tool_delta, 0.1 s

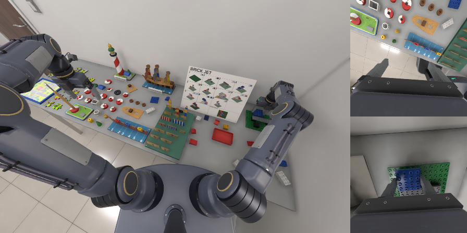R 595 668 496, 0 100 1, 94 0 -34, 63. L -428 408 396, 0 100 0, 100 0 -6, 110. Base. Camera 716, 0 83 56, 100 0 0

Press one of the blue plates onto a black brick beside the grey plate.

R500500504500500500490 L500500500500500500500 B500500500
